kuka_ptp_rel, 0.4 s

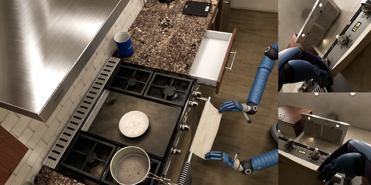R joints 21 28 -49 86 84 66 -55, 787 -218 719, 98 -18 -12, 11 -11 99, 0, tips 5 40 142, 17 41 141, 8 50 147, -11 43 138. L joints 47 1 -22 31 -17 45 31, 1036 24 722, 81 -53 -27, -19 19 -96, 0, tips 12 -41 143, 22 -50 143, 6 -52 142, -10 -44 137. Torso joints 367. Camera 1418 565 2310, -9 -61 -79, -92 36 -17

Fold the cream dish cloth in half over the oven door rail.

R: PTP_REL {A1 0.71, A2 -0.60, A3 -0.76, A4 -3.48, A5 -3.18, A6 1.59, A7 2.61}
L: PTP_REL {A1 2.34, A2 -1.22, A3 0.05, A4 -5.81, A5 0.02, A6 2.50, A7 -0.94}
